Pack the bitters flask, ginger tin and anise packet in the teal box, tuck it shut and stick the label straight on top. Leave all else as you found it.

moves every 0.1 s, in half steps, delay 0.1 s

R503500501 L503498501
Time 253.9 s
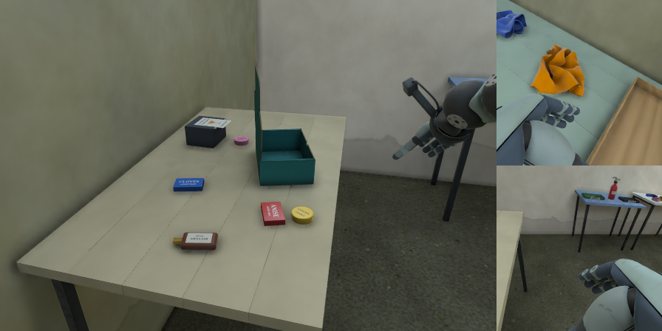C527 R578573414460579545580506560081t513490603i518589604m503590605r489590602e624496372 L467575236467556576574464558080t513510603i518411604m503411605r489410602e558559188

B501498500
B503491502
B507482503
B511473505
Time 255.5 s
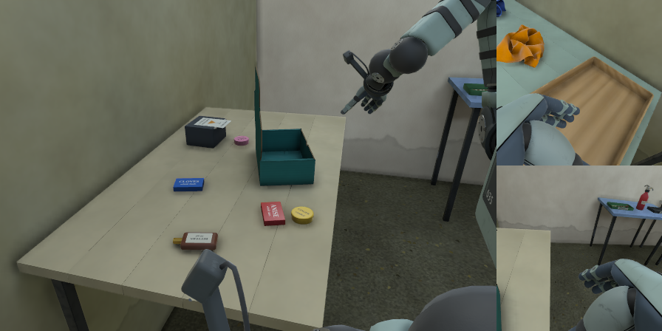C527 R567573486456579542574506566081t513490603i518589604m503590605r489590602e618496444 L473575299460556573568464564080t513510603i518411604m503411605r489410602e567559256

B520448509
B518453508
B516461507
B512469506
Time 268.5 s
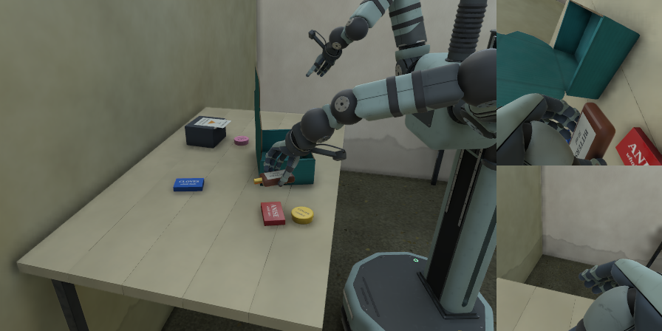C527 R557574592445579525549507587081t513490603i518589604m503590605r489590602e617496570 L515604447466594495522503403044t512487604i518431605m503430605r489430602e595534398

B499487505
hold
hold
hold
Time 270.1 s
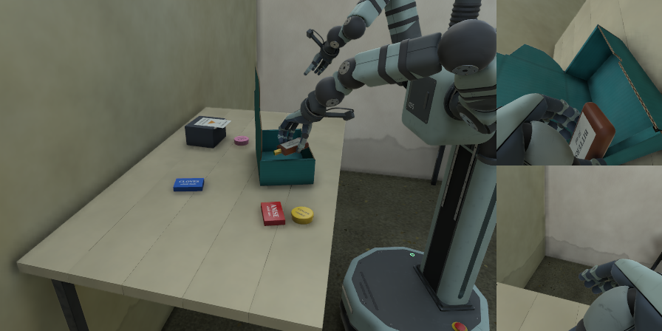C527 R556573596444579524548506588081t513490603i518589604m503590605r489590602e616496576 L528598483478597493542503409044t512487604i518431605m503430605r489430602e592524416

L502540542502496499500
L502552521
L502562506
L503564501500500500500
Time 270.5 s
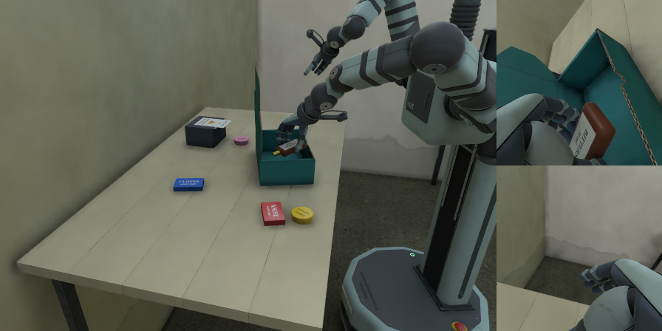C527 R556574596444579524548506588081t513490603i518589604m503590605r489590602e616496576 L528608493480598493545503411044t512487604i518431605m503430605r489430602e583528424

L502558499
L502548499
L502536499
L503526501m500506499r501503499
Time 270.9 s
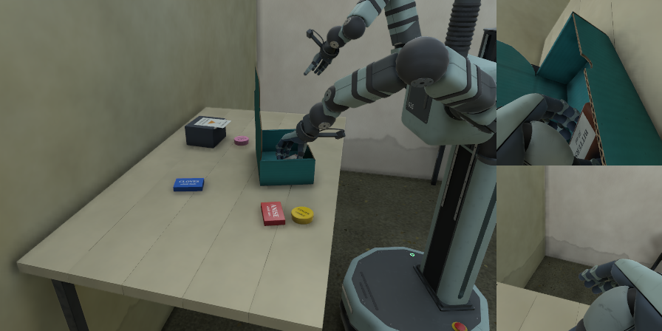C527 R556574596444579524548506588081t513490603i518589604m503590605r489590602e616496576 L528619493480598493545503411044t512487604i518431605m503430605r489430602e580533425

L502516499
L502508499t500488498i499508499m500504499r501502500
Lt500496500i500502500m500501500r500500501
Lt500499500i500499500m500499500r499499501
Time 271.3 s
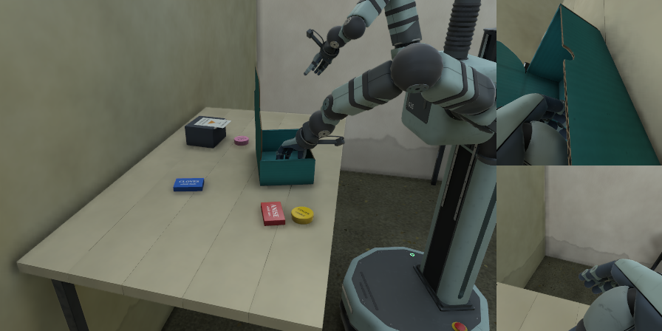C527 R556573596444579524548506588081t513490603i518589604m503590605r489590602e616496576 L528623493480598493545503411044t512488604i518431605m503430605r490430602e578535425

Lt501500500r499499500
Lt500500499i500499500m500499500r500499500
Lt500501500i500499500m500498500r500498500
Lt500503500i500497500m500497500r500497500
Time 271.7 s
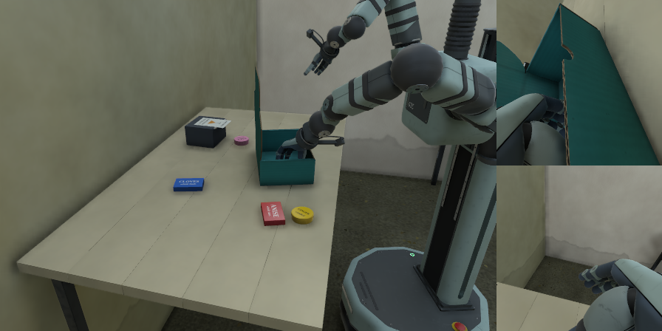C527 R556574596444579524548506588081t513490603i518589604m503590605r489590602e616496576 L528623493480598493545503411048t512489604i518429605m503429605r489429602e578535425

Lt500504500i500496500m500496500r500496500
Lt500504500i500497500m500498500r500498500
Li500499500m500501500
Li500501500m500501500r500501500
hold
Lt501501500
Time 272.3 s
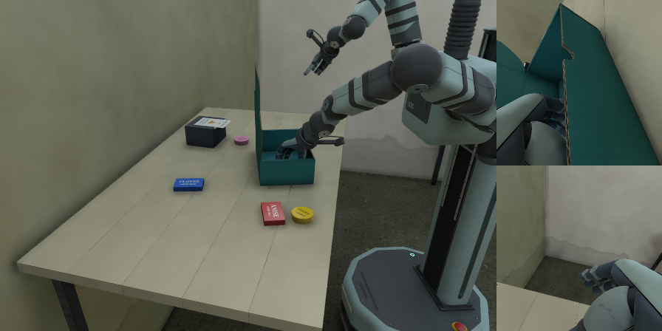C527 R556573596444579524548506588081t513490603i518589604m503590605r489590602e616496576 L528623493480598493545503411056t512495604i518426605m503426605r489426603e578535425

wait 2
L503490501
L503478501
L502456499e514482492
L504436499e522472491
L503418497e529460491
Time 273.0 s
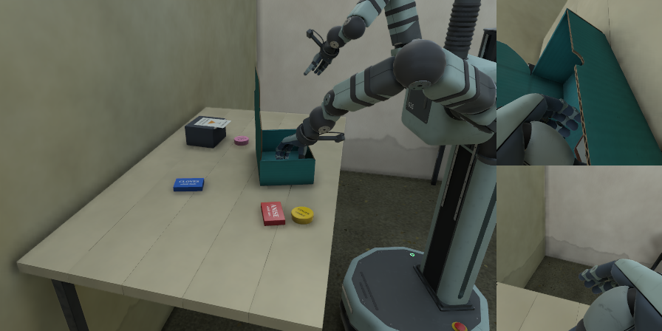C527 R556574596444579524548506588081t513490603i518589604m503590605r489590602e616496576 L528619493480598493545503411056t513495604i518426605m503426605r489426603e580533425

L502410488t500501500i500499500m500499500r500499500e535458486
L503420464499502503500t500504500i500496500m500496500r500495500
L504440440499506503500t500508500i500492500m500492500r500492500
L506464413497510503500t500510500i500491500m500490500r500490500
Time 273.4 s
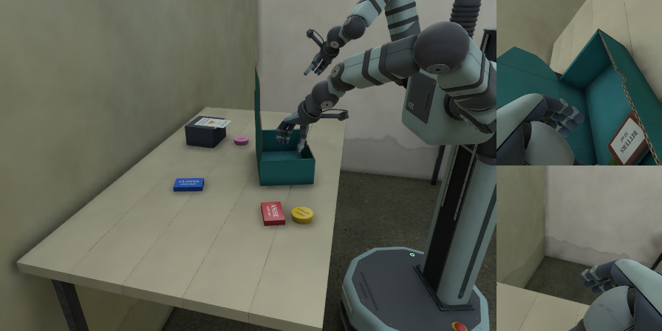C527 R556574596444579524547506588081t513490603i518589604m503590605r489590602e616496576 L528602490479598493544503410058t513496604i518425605m503425605r489425603e588525421

L509486398498510505500t500511500i500493500m500490500r500490499
L511512392498510505500i500496500m500493500
L509530393498512505500i500496500
L510542395496512506500r500499500
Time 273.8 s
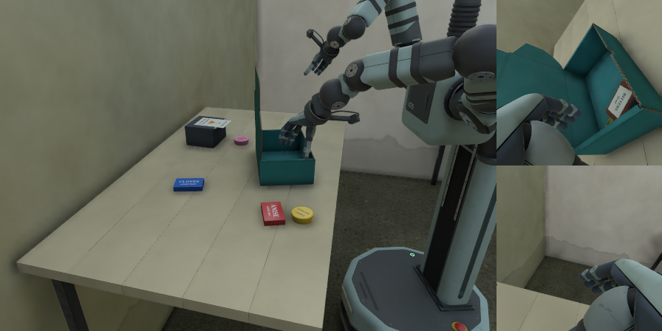C527 R556573596444579524547506588081t513490603i518589604m503590605r489590602e616496576 L529598470475597493538504408080t513509604i518415605m503413605r489413602e599527407

L509548398497510508500e537548447
L508554402497510508500e533552453
L506560407498512505500
L503550426498510505500
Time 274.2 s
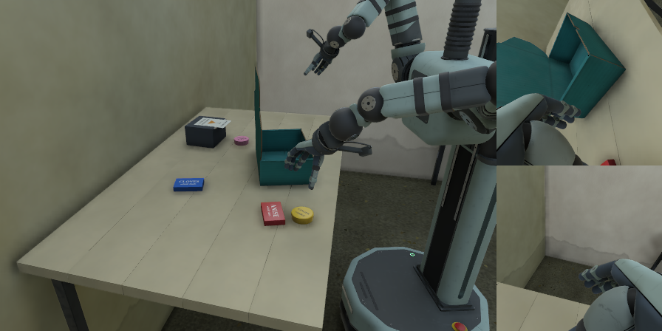C527 R556573596444579524548506588081t513490603i518589604m503590605r489590602e616496576 L530608448470595494530504405080t513509604i518414605m503412605r489412602e607536395

L502536450497506503500
L503518475
hold
hold
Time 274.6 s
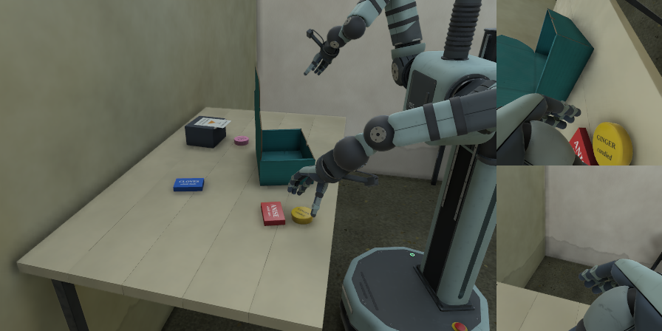C527 R556573595444579524547506588081t513490603i518589604m503590605r489590602e616496576 L530617436467594494525503403080t513509604i518414605m503412605r489412602e610542392

hold
hold
hold
L499508503t500493501i500502500m500503500r500504500
L498518505t500492501i500504500m500506500r500506500
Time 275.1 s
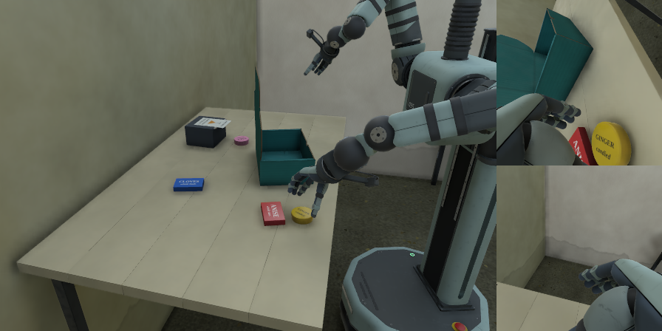C527 R556573596444579524548506588081t513490603i518589604m503590605r489590602e616496576 L531617436467594494525503403080t513509604i518414605m503412605r489412602e610542392

L496526506t500493501i500502500m500504500
L495528504t500496500i500499499m500505500r500506500
L499526503m500505500
L503522501
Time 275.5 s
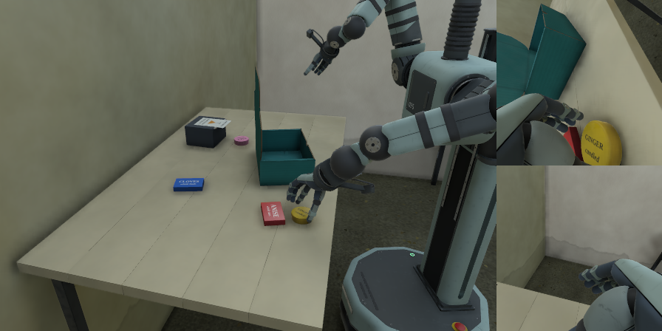C527 R556573596444579524548506588081t513490603i518589604m503590605r489590602e616496576 L529623437467594494525503403067t513500605i517421607m503419605r489420602e606544393

L503516501t500497500i500495499m500501500
L503510501t500491501i500499500m500501500
Lt500501500i500496499
Li500499499
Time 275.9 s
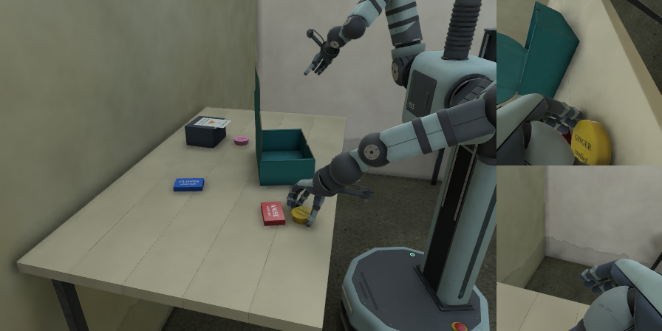C527 R556573596444579524547506588081t513490603i518589604m503590605r489590602e616496576 L529625437467594494525503403065t512498605i517419607m503421605r489421602e606544393

Lt501500500i500501499m500502500r500502500
Lt501496500i500505499m500505500r500505500
Lt501492500i500505499m500508500r500508500
Lt501489500m500510500r500510500
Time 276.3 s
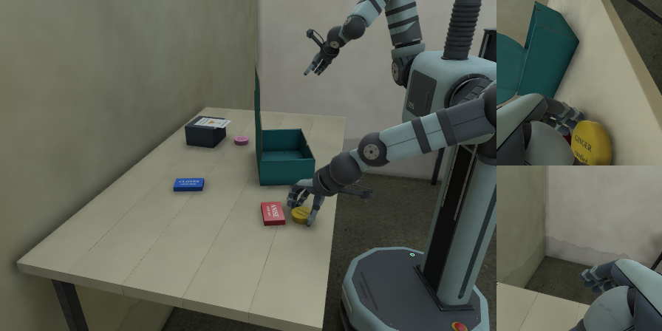C527 R556573596444579524548506588081t513490603i518589604m503590605r489590602e616496576 L529625437467594494525503403062t512498605i517421607m503425605r490425602e605544393

Lt501489500i501506499m500505500r500505500
Lt501495500i501509500r500505500
Lt501502500i500511500m500500499r500504500
Lt501497500i500499500m500503499r500501500
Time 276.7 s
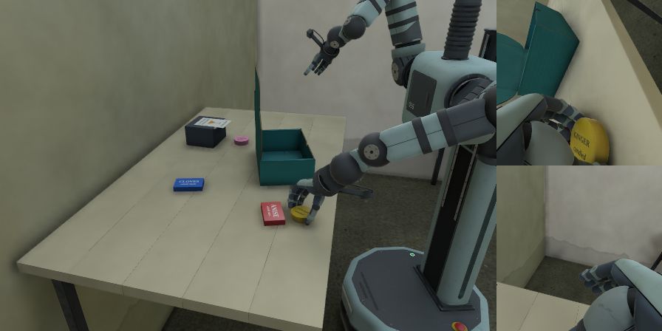C527 R556573596444579524548506588081t513490603i518589604m503590605r489590602e616496576 L529625437467594494525503403051t512493605i518428606m503429606r490433602e605544393

L502504499500500500500t501489499i500501500m500505499
Lt501481498i500503500m500506499
L502502499i500504500m500507499
L503494501t501482498i500507500m500510499r500501500
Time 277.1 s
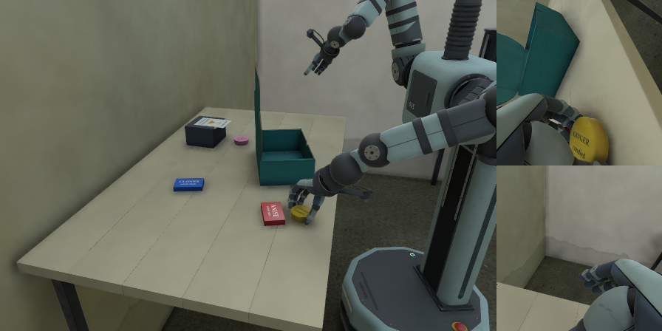C527 R556573596444579524547506588081t513490603i518589604m503590605r489590602e616496576 L529625437467594495525503403048t512490604i517429606m503429605r490433602e605545393

L503484501i500508500m501512499r500503500
L503464501i500508499
L503450501
L503452501
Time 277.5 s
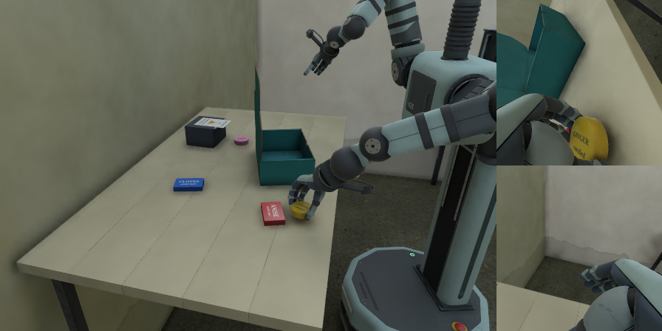C527 R556573596444579524548506588081t513490603i518589604m503590605r489590602e616496576 L529619437467594495525503403047t513490605i518430605m504430606r489435602e608542393

L501462502
L501478502
hold
hold
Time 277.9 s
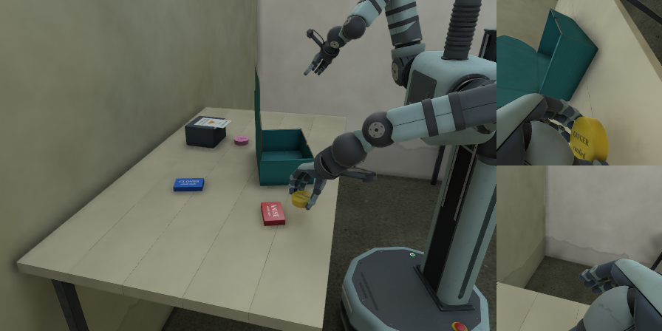C527 R556573596444579524548506588081t513490603i518589604m503590605r489590602e616496576 L529614437467594494525503403047t513490605i518430605m504430606r489435602e609540393

hold
L502492516
L503482533500502500500
L501466562499504498500
L502456585501504497500e474474526
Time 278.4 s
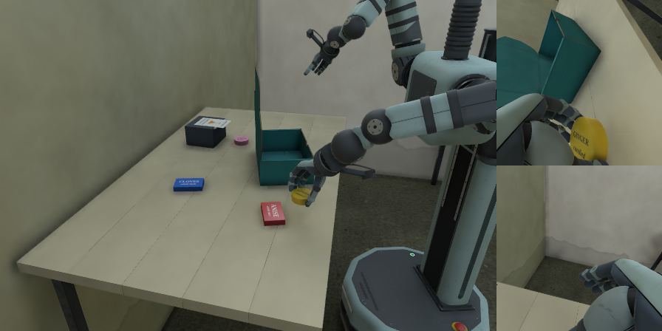C527 R556573595444579524548506588081t513490603i518589604m503590605r489590602e616496576 L529613440467594495525503403047t513490605i518430605m504430606r489435602e608539394

L503448600501506497500e468470534
L504448606501506497500t499482497i500506500
L502450609501506497500
L503458611501508497500
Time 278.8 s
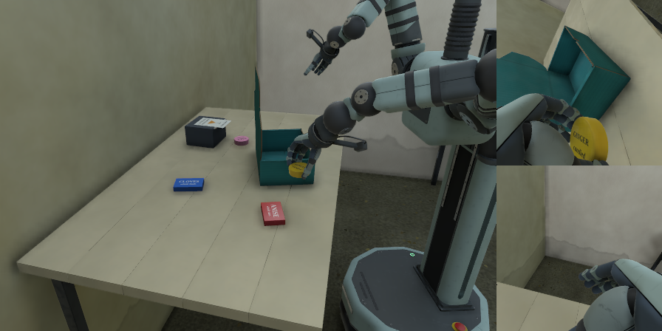C527 R556573596444579524548506588081t513490603i518589604m503590605r489590602e616496576 L530603460469595496521503402047t513490605i518430605m504430606r489435602e602532401

L504474613502508495500
L505486614502508495500m500511498r500502500
L503496615502510495500e445492572
L503498617500512496500e446498575
